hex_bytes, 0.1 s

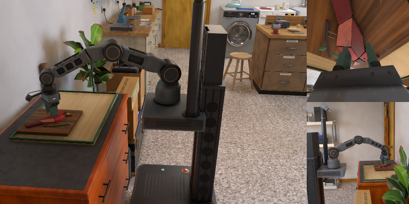R -509 684 1387, -1 100 -1, -65 0 76, 40. Base. Camera 755, 1 41 91, 100 -1 0

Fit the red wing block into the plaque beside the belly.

8198106FA7E9858800251800800800
